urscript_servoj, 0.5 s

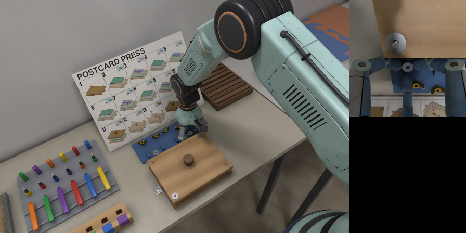R joints -9 56 88 -1 32 -56, 542 90 793, 0 0 -100, 40 92 0, 24, tips 0 -20 133, 17 10 132, -18 10 132. Torso joints 319. Base. Camera 0 334 1559, 63 -22 -75, -42 -90 -8
servoj([-0.1613, 0.9819, 1.5348, -0.0256, 0.5576, -0.9741])
rq_move(211)
set_thumb([0.000, -0.020, 0.133])
set_index([0.017, 0.010, 0.132])
set_middle([-0.018, 0.010, 0.132])
set_torso([0.319])
set_base([0.000, 0.000, 0.0000])

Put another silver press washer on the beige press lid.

rq_move(236)
set_thumb([0.000, -0.013, 0.133])
set_index([0.011, 0.006, 0.133])
set_middle([-0.011, 0.006, 0.133])
